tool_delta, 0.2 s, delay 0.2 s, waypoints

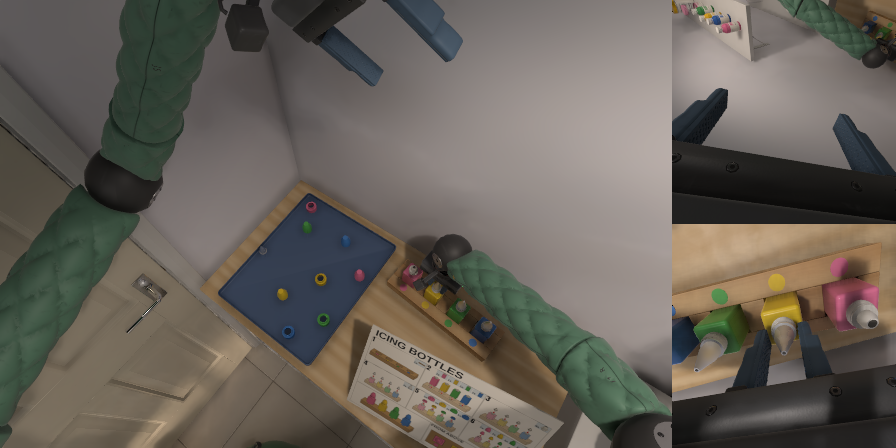R 214 1049 388, 0 100 0, -73 0 68, 29. L 48 256 323, 72 67 -18, -48 68 55, 110. Base. Camera 1169, -5 87 49, 100 6 0

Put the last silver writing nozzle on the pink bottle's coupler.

R500500491500499500501 L500500500 B500501500
